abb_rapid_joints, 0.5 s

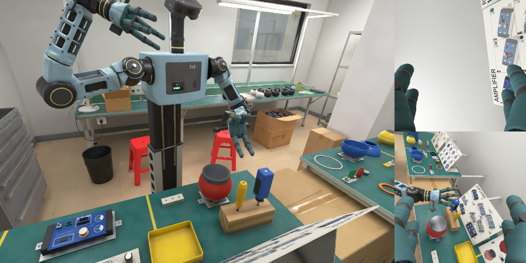R joints 33 73 42 134 122 -87 87, 302 -228 625, 65 64 -40, 76 -56 34, 112, tips 19 -66 131, 19 66 131, -19 66 131, -19 -66 131. L joints 24 29 -55 114 -48 -28 68, 536 -27 332, 83 -53 14, 23 9 -97, 112, tips 19 66 131, 19 -66 131, -19 -66 131, -19 66 131. Torso joints 914. Base. Camera 897 -499 614, -72 54 -43, 58 81 4
T_ROB_R: MoveAbsJ [33.1,73.0,42.1,133.8,121.6,-87.0,86.5], vmax, fine, tool0;
T_ROB_R: g_MoveTo 111.7;
T_ROB_R: Set_thumb [18.6,-65.9,131.2];
T_ROB_R: Set_index [18.6,65.7,131.2];
T_ROB_R: Set_middle [-18.6,65.7,131.2];
T_ROB_R: Set_ring [-18.6,-65.7,131.2];
T_ROB_L: MoveAbsJ [24.1,28.6,-55.2,113.9,-48.1,-28.0,68.3], vmax, fine, tool0;
T_ROB_L: g_MoveTo 111.7;
T_ROB_L: Set_thumb [18.6,66.1,131.1];
T_ROB_L: Set_index [18.6,-66.1,131.0];
T_ROB_L: Set_middle [-18.6,-66.1,131.0];
T_ROB_L: Set_ring [-18.6,66.0,131.1];
Set_torso [914.3];
Set_base [0.0,0.0,0.0];

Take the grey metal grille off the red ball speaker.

T_ROB_R: MoveAbsJ [33.0,72.9,42.1,133.9,121.5,-86.9,86.5], vmax, fine, tool0;
T_ROB_L: MoveAbsJ [13.2,21.2,-63.7,122.1,-46.6,-55.5,118.6], vmax, fine, tool0;
T_ROB_L: Set_thumb [18.6,66.1,131.0];
T_ROB_L: Set_index [18.6,-66.2,131.0];
T_ROB_L: Set_middle [-18.6,-66.2,131.0];
T_ROB_L: Set_ring [-18.6,66.2,131.0];
